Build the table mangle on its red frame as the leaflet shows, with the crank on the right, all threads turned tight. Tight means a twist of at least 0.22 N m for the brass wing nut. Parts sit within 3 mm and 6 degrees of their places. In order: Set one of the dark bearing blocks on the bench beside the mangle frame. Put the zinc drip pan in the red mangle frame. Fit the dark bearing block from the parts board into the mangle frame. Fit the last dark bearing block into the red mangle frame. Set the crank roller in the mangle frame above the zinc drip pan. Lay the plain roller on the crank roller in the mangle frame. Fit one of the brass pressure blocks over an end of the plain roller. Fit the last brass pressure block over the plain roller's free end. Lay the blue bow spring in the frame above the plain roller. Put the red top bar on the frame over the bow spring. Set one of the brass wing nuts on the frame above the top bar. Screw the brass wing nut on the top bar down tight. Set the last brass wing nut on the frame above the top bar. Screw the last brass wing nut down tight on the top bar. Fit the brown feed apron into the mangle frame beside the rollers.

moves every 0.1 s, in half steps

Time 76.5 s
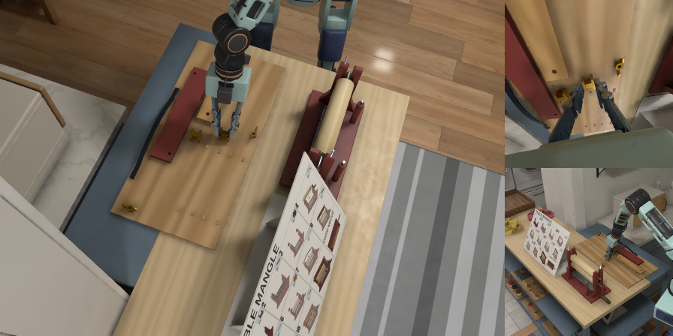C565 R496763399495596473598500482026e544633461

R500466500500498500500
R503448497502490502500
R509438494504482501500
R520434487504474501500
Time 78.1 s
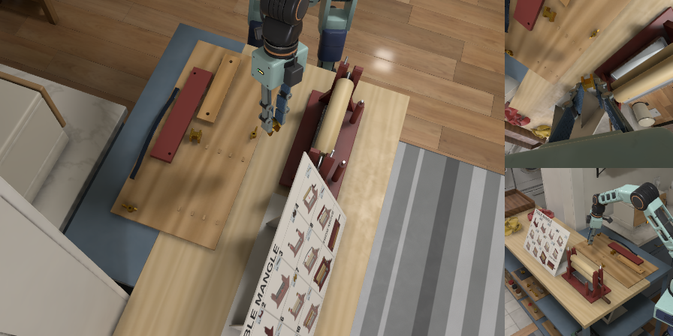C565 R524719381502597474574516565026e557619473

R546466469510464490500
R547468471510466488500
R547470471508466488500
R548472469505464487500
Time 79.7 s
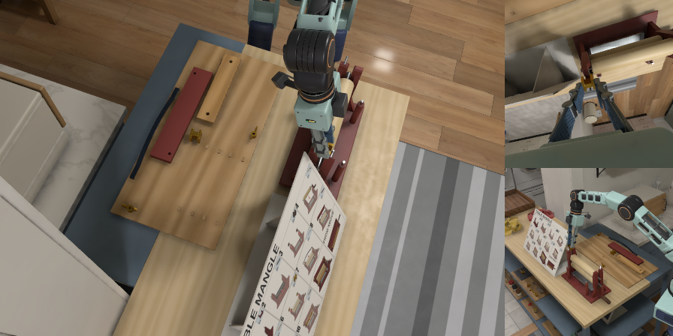C565 R549718366526596491533500594026e552639457

R500528500
R500536500
R498540500
R498538500
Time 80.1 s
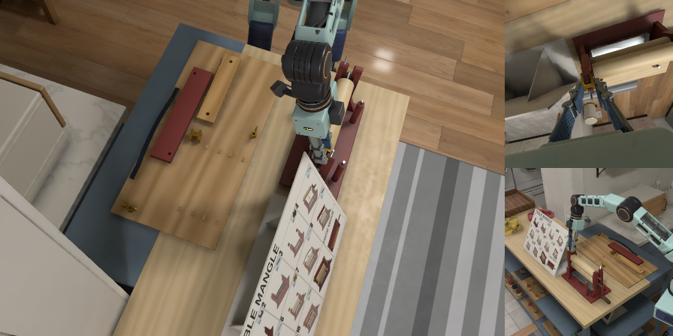C565 R549725366526596491533500594026e553641455

R498528500
R498516500
R498508500
hold
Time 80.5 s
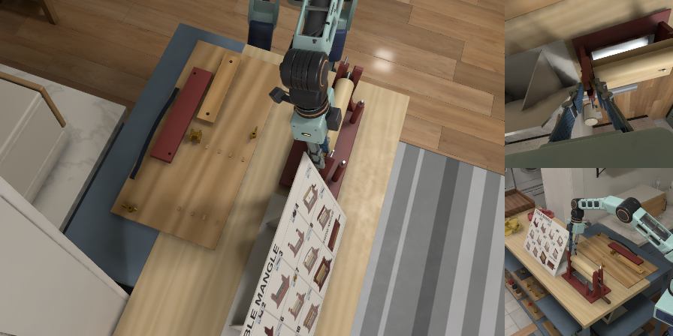C565 R549730366526596491533500594026e552642455

hold
hold
R500500500500500500511
hold
hold
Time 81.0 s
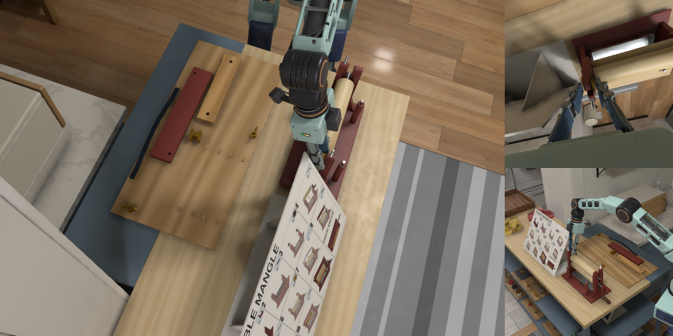C565 R549730366526596491533500594035e552642454

hold
hold
hold
R500484500
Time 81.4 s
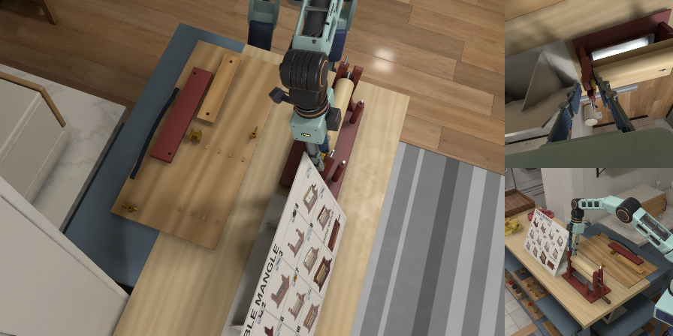C565 R549730366526596491533500594037e552642454

R498468502
R489456507500506500500
R476456513500514502503
R458478522501524504500
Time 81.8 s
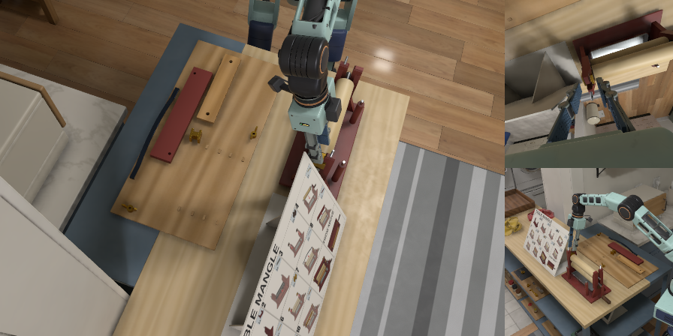C565 R547723367525596490536500593037e552637457

R443506529501532506500
R439522530498534509500
R441524529494534511500
R443524529493534514500e520468526
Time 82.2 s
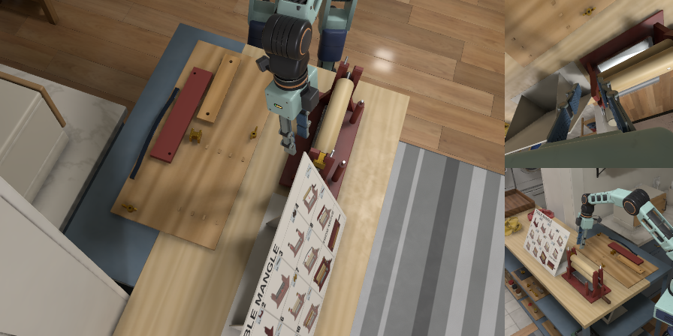C565 R533725374516597483560505580040e553629464

R443522527493532514504e521474522
R443524527490534512500e517476523
R443524529490534510505e513480520
R441526529493534506500
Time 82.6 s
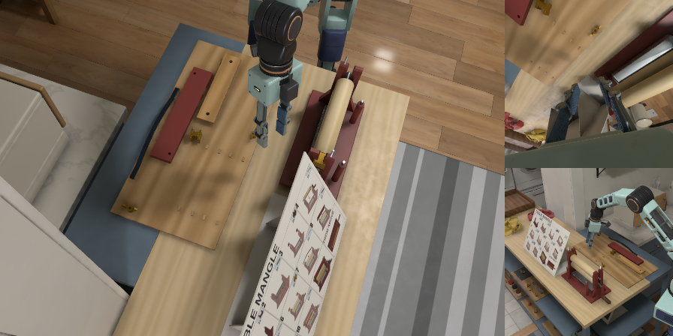C565 R521730380502596473577516562046e556624469

R437530530497536503500
R434532533500536498500
R439530532502534491504
R439530532504532489500
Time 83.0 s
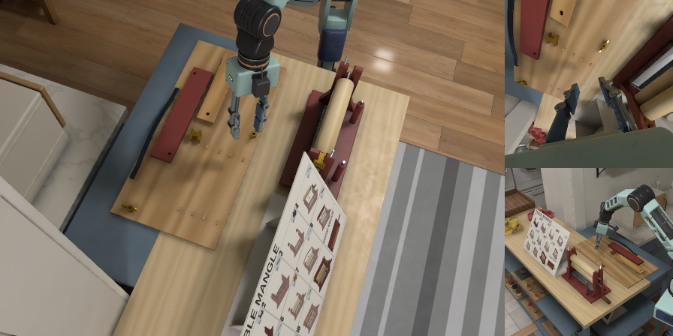C565 R507736387496596472591514538050e553624468

R439530530505532487500
R439532530503534487500
R437534530502534489503
R439534532500534490500e471520488
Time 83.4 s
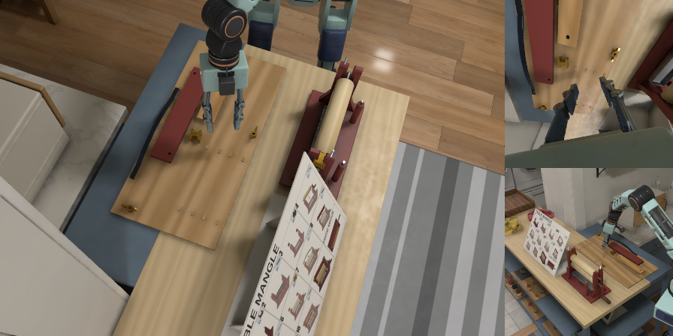C565 R495743393499597475598506517051e544629465

R439534530498536492500
R443536527497534497500
R448534524498530498500
R465526516496522499500
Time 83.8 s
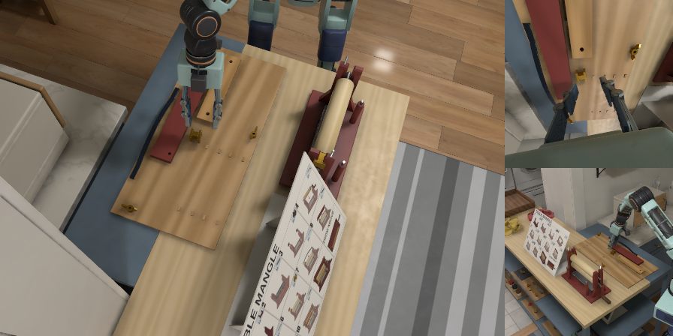C565 R481751399497597474599500489053e538633463

R477520509498516500503
R491510504
hold
R500500500498500500500
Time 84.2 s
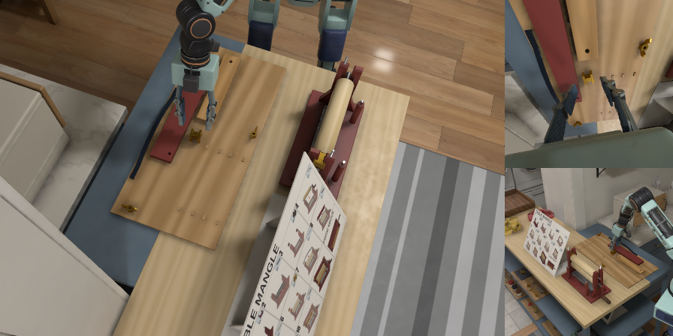C565 R478754401495596473598500482056e537634463

hold
hold
hold
R499514496500502500489
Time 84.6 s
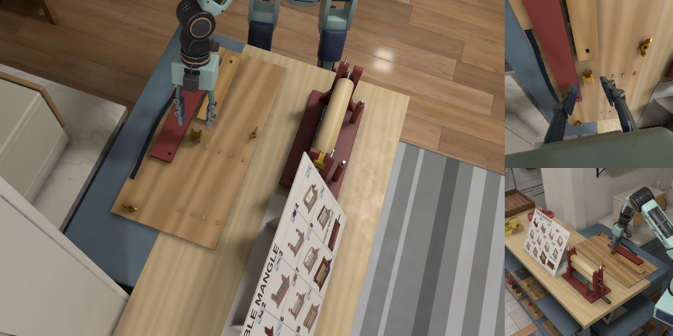C565 R478754401495596473598500482056e537634463

R499528494
R498534492500502500500
R498532492
R498524492
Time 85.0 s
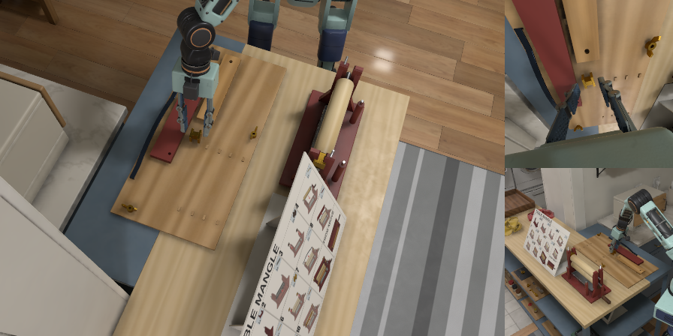C565 R478760399495596473598500480045e535638460

R499518496
R500508498
hold
hold
R500500500500500500470
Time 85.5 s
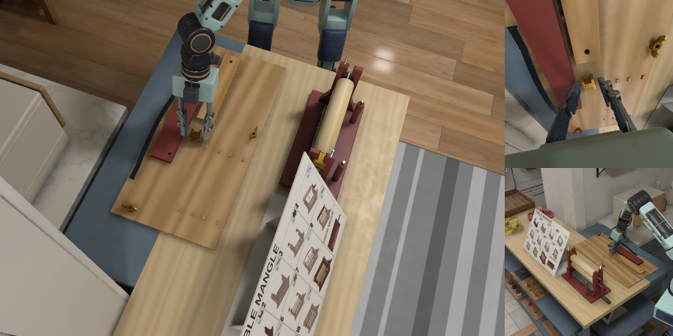C565 R477763399494596473598500480045e534639460

hold
hold
hold
hold
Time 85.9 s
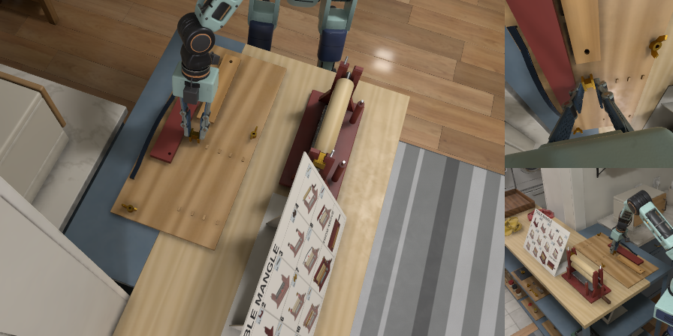C565 R477763399494596473598500480026e534639460

hold
hold
hold
R500486500
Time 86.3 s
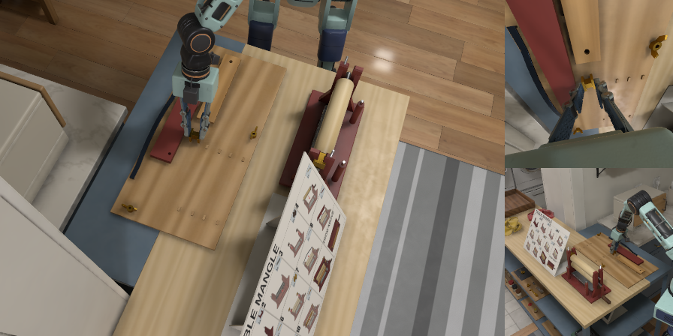C565 R477763399495596473598500480026e534639460

R502468500500498500500
R513446503502492500500
R528430508504484501500
R548426514505474505500e543448529
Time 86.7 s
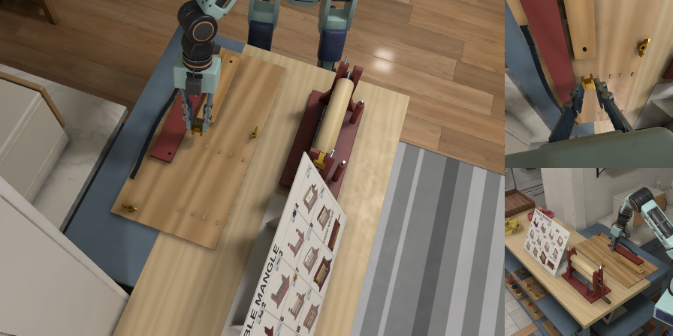C565 R480752399496596474599500486026e538633463

R565428516504466507500e551444536
R572432519502464510500
R572434521501466512500
R572436521501466514500
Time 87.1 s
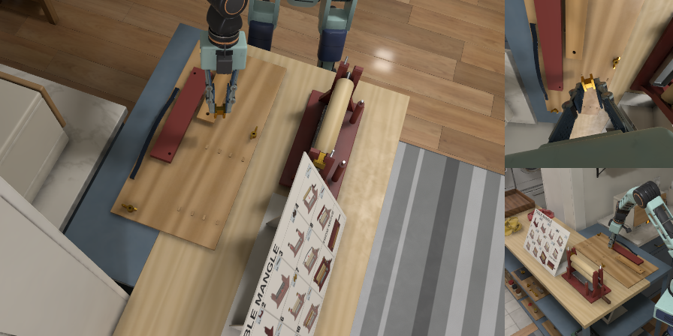C565 R493739403495596474599507509026e549619474

R574438518500466516500
R574440520500466516500
R574440520499466515500
R578440520501466512500
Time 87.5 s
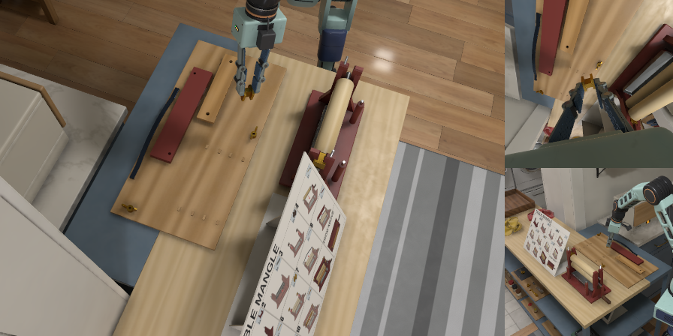C565 R509725407491595471592519534026e559608490

R580442521504464509500
R583444523505462505500
R583446523505464503500
R585450522508464498500
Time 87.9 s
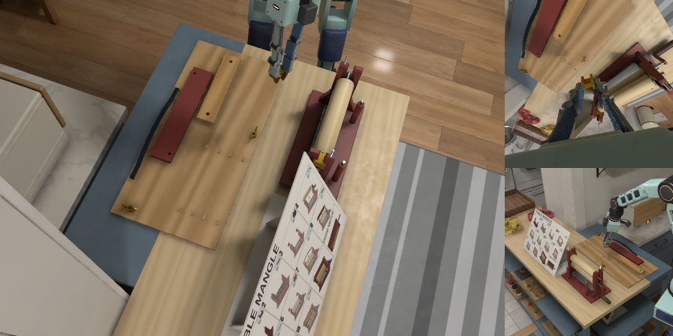C565 R529711413493595470576524560026e562602505

R587452522509464494500
R580460521510466490500
R579466521512466487500
R580474521513466485500
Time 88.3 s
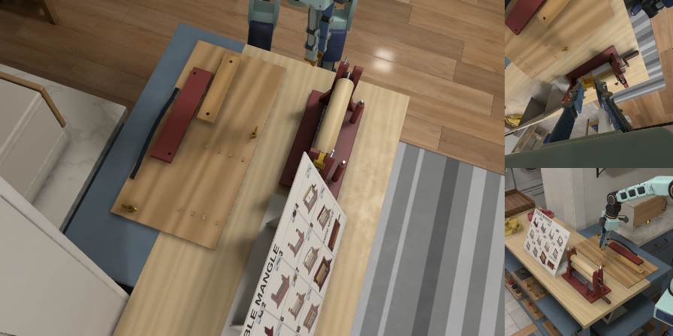C565 R547702418506597477559515579026e560600513

R580482521513466483500
R580498521511466483500
R578518520507470484500
R565548516506478489500
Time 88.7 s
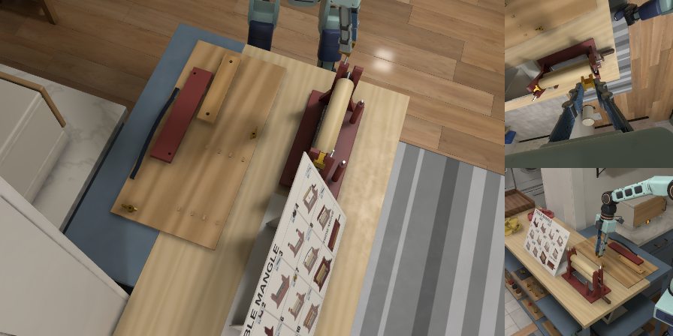C565 R565702422521597488538503592026e561600511

R544568513503488493500e520510469
R524562507
R509542502
R500522502
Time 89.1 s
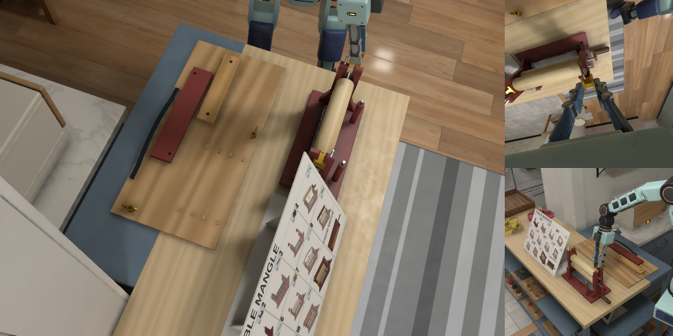C565 R571713424525596491533501594026e565602506

R498506500
hold
hold
R498508498502500498500
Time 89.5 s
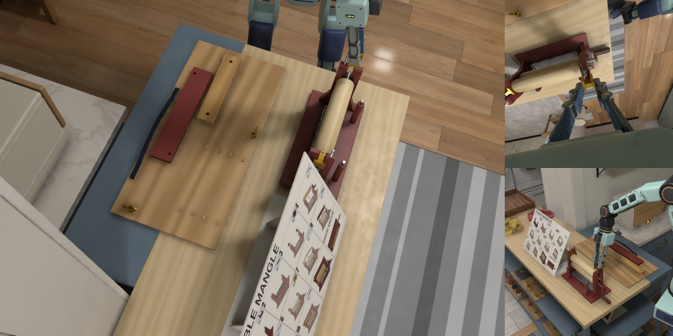C565 R571715424524596490533501594026e565602505

R496516499502498498500
R496518499
R498520500
R500530502
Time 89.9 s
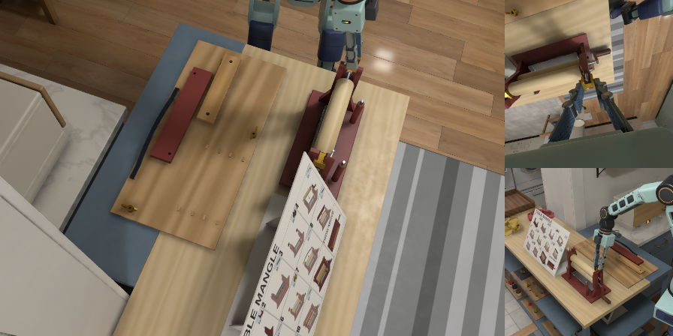C565 R570718424526596491533500595026e565603502

R500538500
R498538500
R498532500
R500524500
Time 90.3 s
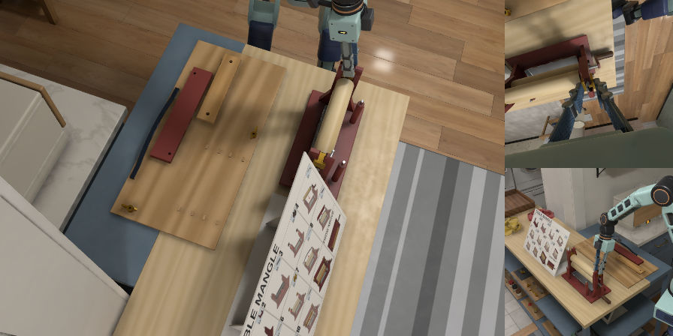C565 R570726424526596491532500595026e566605497

R500516500
hold
R500502500
hold
hold
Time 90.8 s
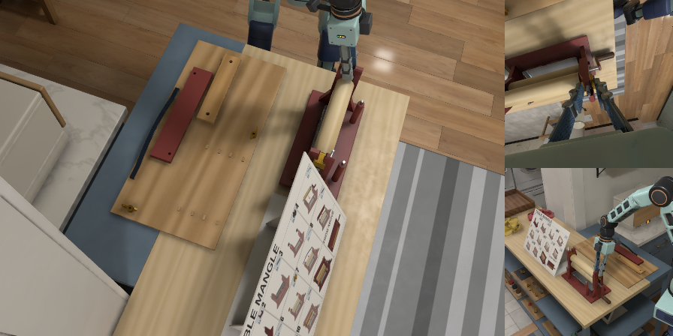C565 R570730424526596491533500595026e566606496

R500500500502500500511
hold
hold
hold
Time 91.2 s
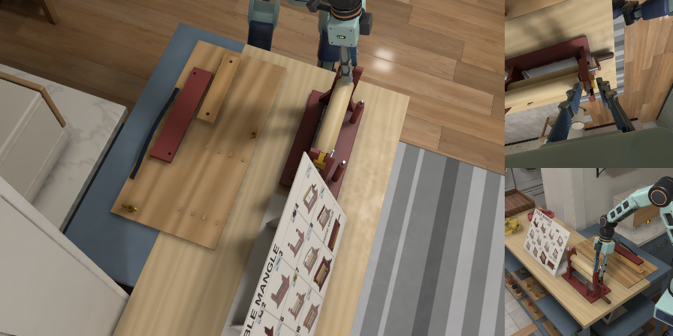C565 R570730424526596492533499595037e566606496

hold
hold
R500482500
R500462500500502500500
R496436499500508500500
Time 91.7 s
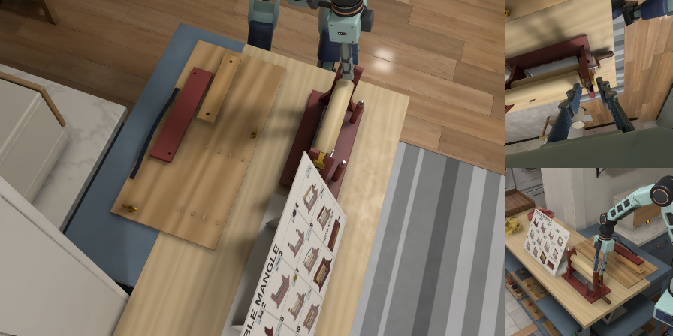C565 R570727424526596492533499594037e566605498

R487418499500514502500
R458424495499524506500
R428444489496532511500
R415474486495534513500
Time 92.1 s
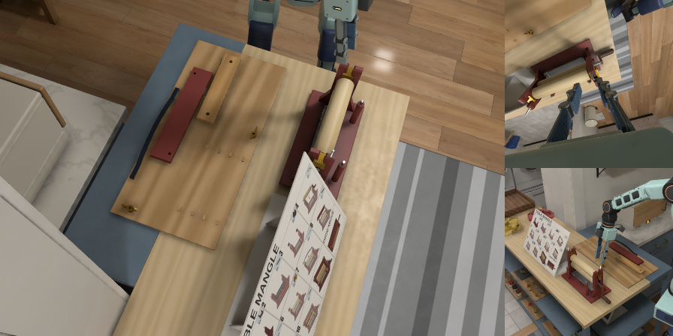C565 R562710423519597486549503587037e563601509

R408494483491534516500
R411510485489532517500
R409516487489532517500
R407522486489534515500
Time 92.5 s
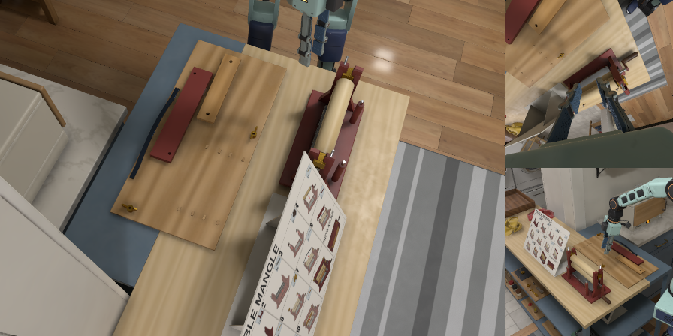C565 R542711420503597476568515572037e561600510

R402528485490534512500e508508474
R400534485493536508500e508514455
R398536484495536503500e500518445
R396540484494538499500e490522437
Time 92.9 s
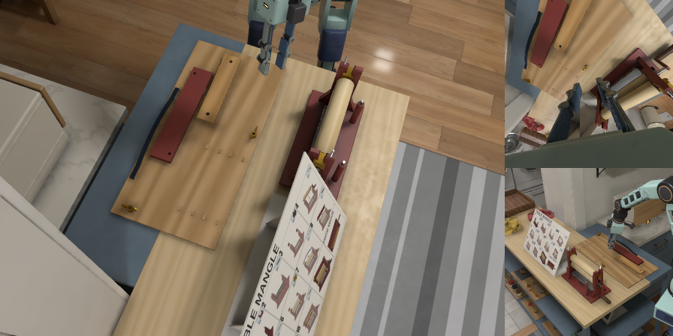C565 R520718416491596472584522550037e562603501

R398544486495536497500
R402544485497534497500
R404544484497534495500
R402546485496536491500
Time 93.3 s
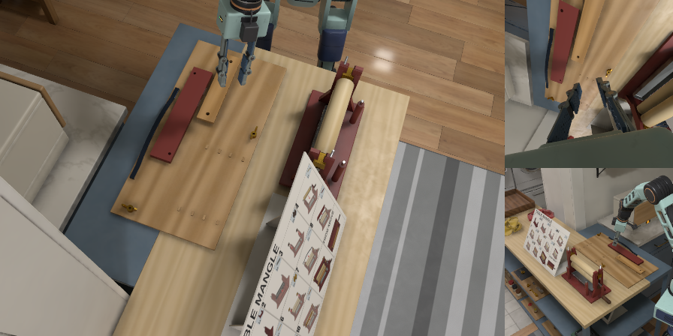C565 R498727413487595473595520525037e555610486

R405548486495534487503
R407550486495532485500
R408550483495532485500e433556447
R406552484493534485500e432560454
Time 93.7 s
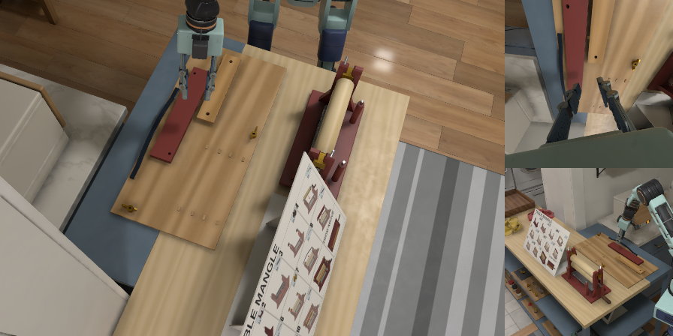C565 R479737410490596473599511502040e541622472

R410552483491534488500e431560464
R413552485490534492500e437558473
R423548484489530494500e446554479
R446540487491522498500e462540484
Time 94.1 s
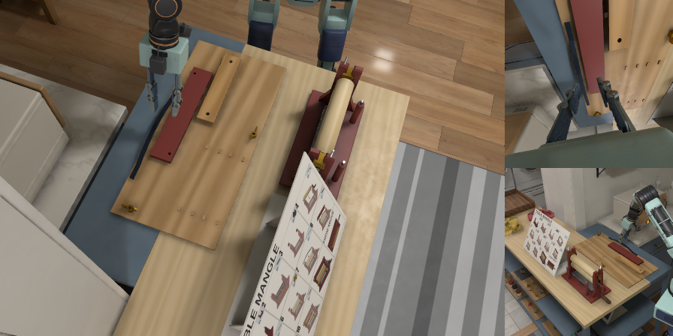C565 R458750407491595469597501474040e528635465

R465528491494516499500e477526491
R484512493496508501500e491512496
hold
hold
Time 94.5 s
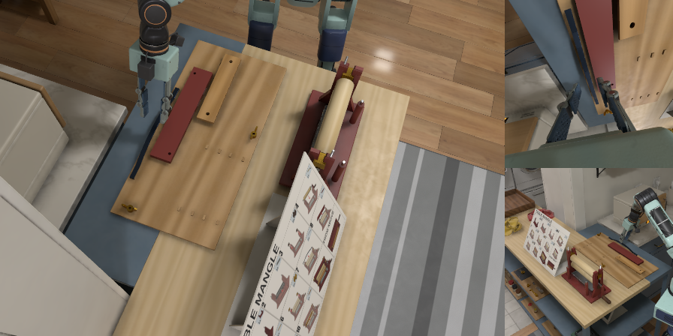C565 R452754406489594468594500467040e524639464

hold
R501516496500500500490
R499530494
R496534493
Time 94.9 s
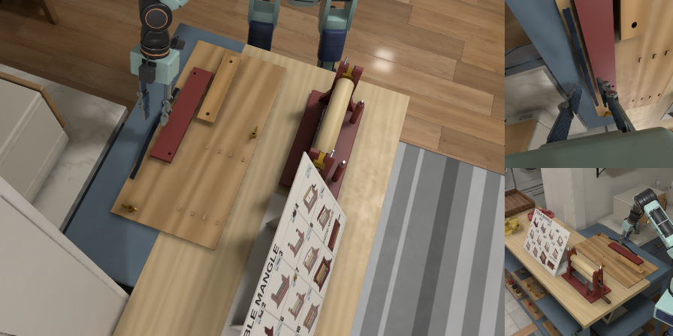C565 R452757405489594468594500467033e523641463

R496530491
R496524493
R499518494
R499508496
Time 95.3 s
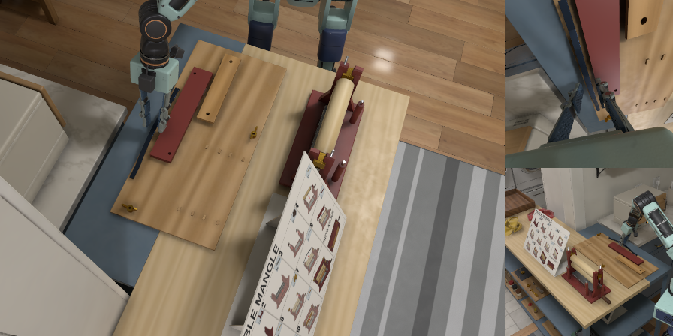C565 R452763403489594468594500467030e521645461

R500502498
hold
R500500500500500500470
hold
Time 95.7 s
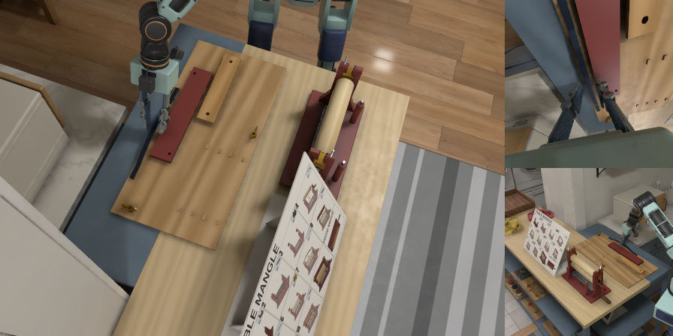C565 R452763403489594468594500467027e521646461

hold
hold
hold
hold
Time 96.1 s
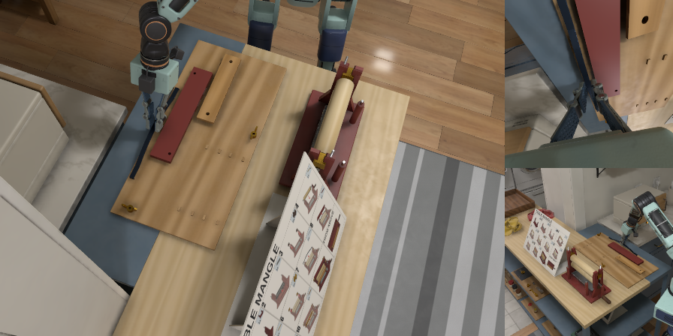C565 R452763403489594468594500467011e521646461

hold
hold
R502486500
R504468499
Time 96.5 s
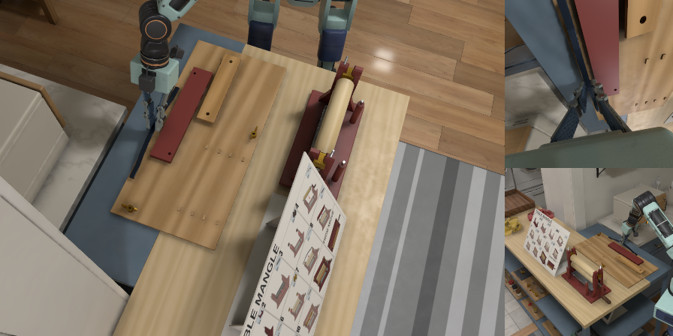C565 R452761403489594468594500467011e522645461

R512446499
R526430498
R549424497500500502500
R567424495
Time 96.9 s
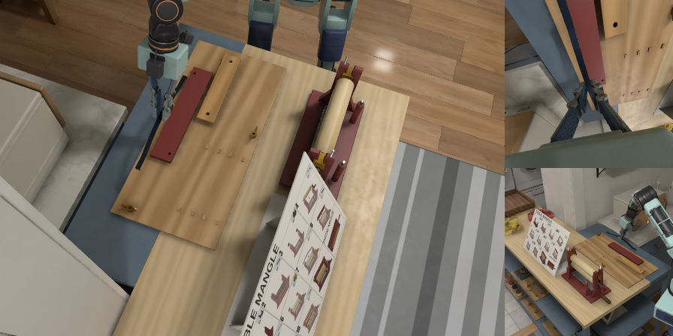C565 R460746402488594467594501467011e529635465

R575428496503502503500e579448515
R579428495e584452516
R583428494505500503500e579454523
R579432495e570460530
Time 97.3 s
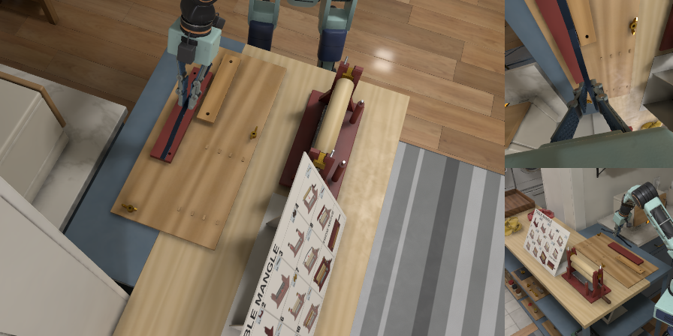C565 R477730401485594469594504466011e546623470

R581432494
R581436494
R583436494502500498500
R587436493501500496500
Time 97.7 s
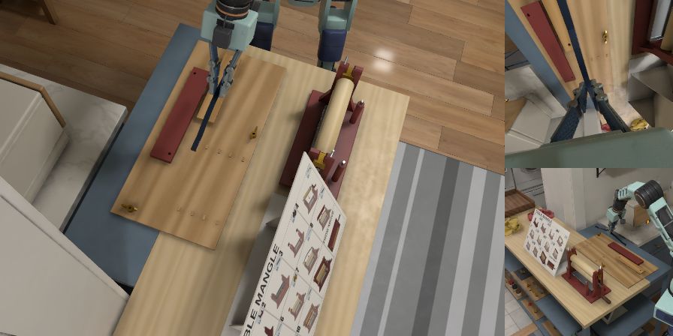C565 R493717400486594469594503466011e559615479

R587438493499498496500
R589440493499498496500
R591444494501498494500e538480541
R590446492
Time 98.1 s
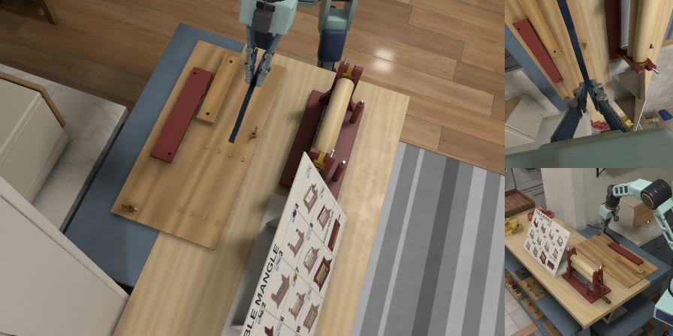C565 R515703399489594468594500467011e568609489

R592450492501500496500
R595454493499500496500
R599462494
R601472494
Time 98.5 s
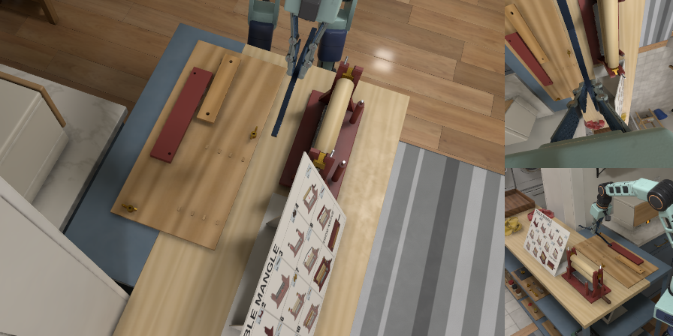C565 R536693397491594468594498467011e574606498

R603488492e535500521
R601508492500500502500e543506511
R589540495501500504500
R571568495499500504500
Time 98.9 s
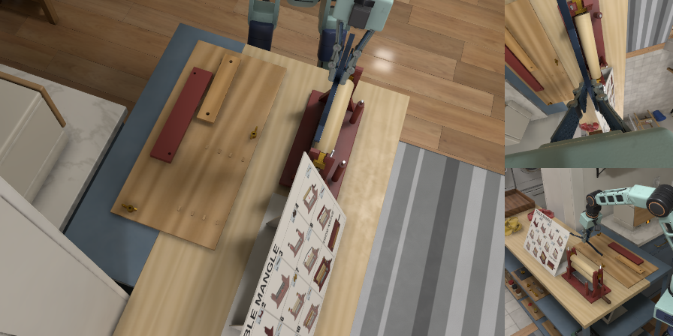C565 R556698396488594468594500467011e583607501

R544582496
R524582499
R508564500
R502542502
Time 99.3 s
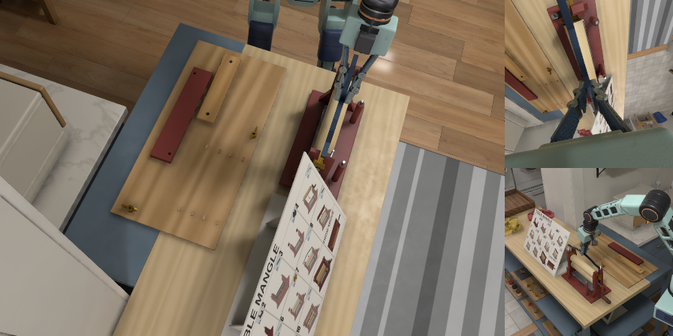C565 R561714395488594467594500467011e588611496

R500522502
hold
hold
hold
R500508502500500502500
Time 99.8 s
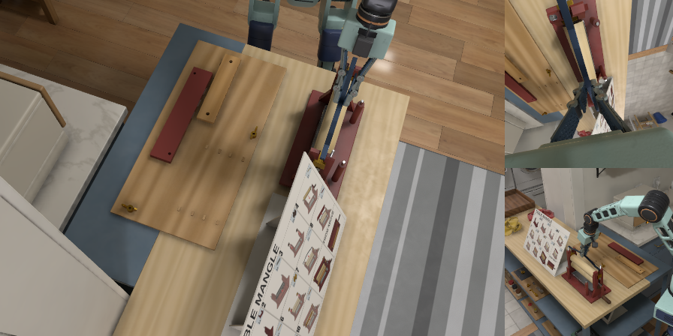C565 R561716395488594467594500467011e588611495

R501516504501500504500
R500520502
R500520502
R500524500
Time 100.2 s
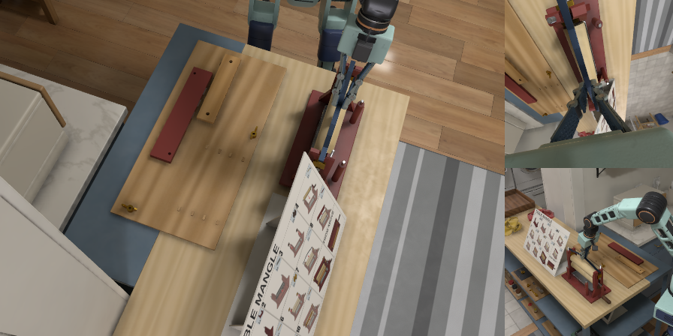C565 R561720396487594468594502467011e590613494

R500526500
R500522500
R500514500
R500508500
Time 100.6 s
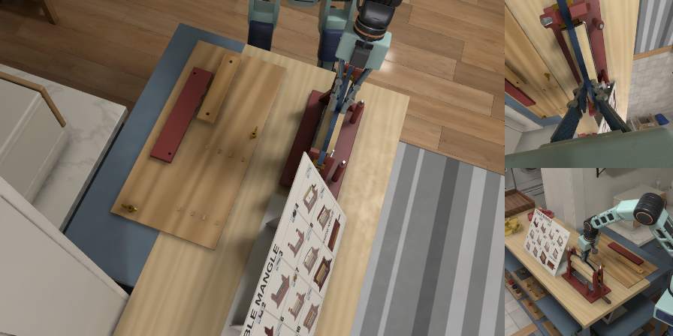C565 R561725396487594468594502467011e590614491

hold
hold
R498502500500500500511
hold
hold
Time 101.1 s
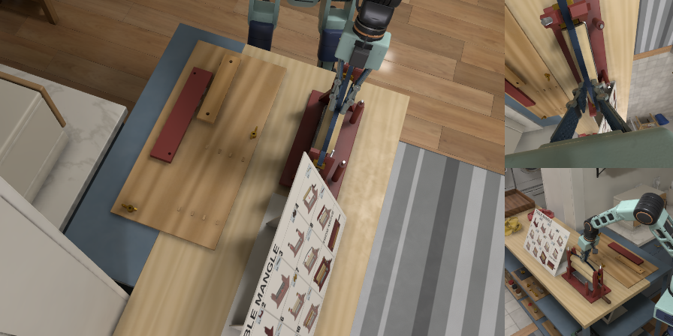C565 R561725396487594468594502467018e590614491

hold
hold
hold
R500482500
R498466500502500500503e503494514
